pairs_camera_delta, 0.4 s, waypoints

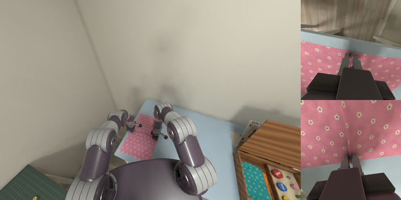R 52 361 937, 0 69 72, 35 -67 65, 14. L -173 305 990, 0 68 73, 36 -68 64, 15. Base. Camera 940, 0 -69 -72

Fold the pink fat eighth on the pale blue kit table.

R: position x=+1 y=+3 z=+3 rotation rx=-0.1 ry=+0.0 rz=+0.0 grip=-7 | L: position x=+0 y=+3 z=+3 rotation rx=-0.1 ry=+0.0 rz=+0.0 grip=-15 | base forward=+0 left=+0 turn_left=+0.0
